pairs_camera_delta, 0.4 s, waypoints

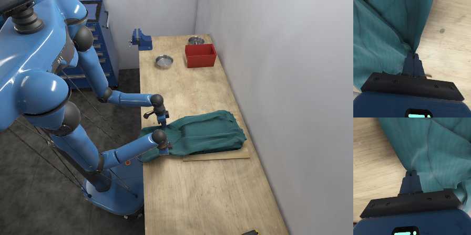R -59 206 1154, 11 49 86, -11 -86 50, 4. L -79 49 1266, 13 64 76, -11 -75 65, 5. Base. Camera 1991, 3 -58 -81

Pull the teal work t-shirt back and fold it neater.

R: position x=-35 y=-15 z=-21 rotation rx=+0.0 ry=+18.2 rz=-11.0 grip=+1 | L: position x=-35 y=-15 z=-22 rotation rx=+4.5 ry=+15.9 rz=-13.2 grip=-5 | base forward=+0 left=+0 turn_left=+0.0
